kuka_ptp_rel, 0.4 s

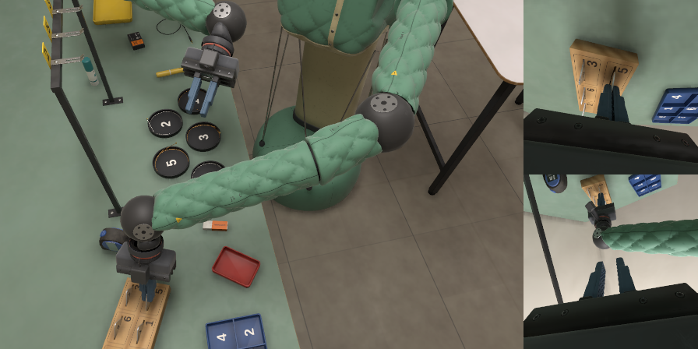R joints 96 42 -90 130 -156 76 -98, 758 -39 1171, 93 21 -31, -24 97 -5, 20. L joints 92 11 -104 58 74 -69 70, 1076 15 913, 41 14 -90, -31 95 1, 1. Torso joints 644. Camera 1231 341 1853, -49 -23 -84, -48 88 4

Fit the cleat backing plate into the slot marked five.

L: PTP_REL {A1 -0.15, A2 -0.08, A3 0.01, A4 -0.17, A5 -0.08, A6 0.10, A7 -0.03}
L: GRIP(0.4)
